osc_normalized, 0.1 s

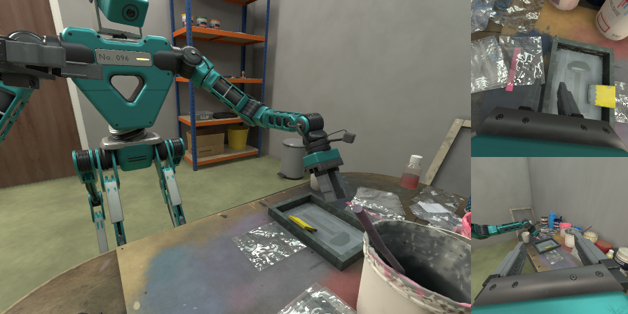R 410 -120 359, 51 86 -7, 85 -49 18, 94. L 617 398 55, 57 -2 -82, -2 -100 1, 34. Camera 905 -112 344, -79 51 -34, 54 84 2

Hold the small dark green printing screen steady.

[0.000, 0.000, 0.000, 0.000, 0.000, 0.000, -1.00, 0.022, -0.001, -0.048, -0.001, 0.001, 0.006, 0.28]
